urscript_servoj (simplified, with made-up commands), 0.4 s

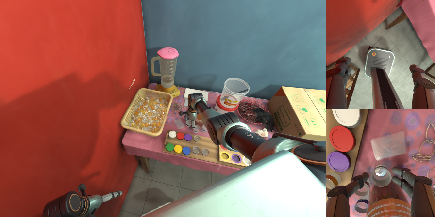R joints 37 14 27 12 -65 -2, 549 -388 34, 0 0 -100, 98 -20 0, 52, tips 0 -35 145, 12 34 146, -12 34 146. L joints -29 -5 124 7 -92 98, 273 179 130, 6 -19 -98, 17 -97 19, 126, tips 0 75 145, 12 -74 147, -12 -74 147. Torso joints 858. Base. Camera 123 -29 863, 57 -23 -79, -37 -93 0
right: servoj([0.6465, 0.2451, 0.4729, 0.2139, -1.1378, -0.0424])
right: rq_move(150)
right: set_thumb([0.000, -0.035, 0.145])
right: set_index([0.012, 0.034, 0.146])
right: set_middle([-0.012, 0.034, 0.146])
left: servoj([-0.5106, -0.0865, 2.1659, 0.1141, -1.5996, 1.7099])
left: rq_move(0)
left: set_thumb([0.000, 0.075, 0.145])
left: set_index([0.012, -0.074, 0.147])
left: set_middle([-0.012, -0.074, 0.147])
set_torso([0.858])
set_base([0.000, 0.000, 0.0000])

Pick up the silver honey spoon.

right: servoj([0.5191, 0.2675, 0.8011, 0.2462, -1.2994, 0.0580])
right: rq_move(152)
right: set_thumb([0.000, -0.034, 0.145])
right: set_middle([-0.012, 0.033, 0.146])
set_base([0.000, 0.000, 0.0001])
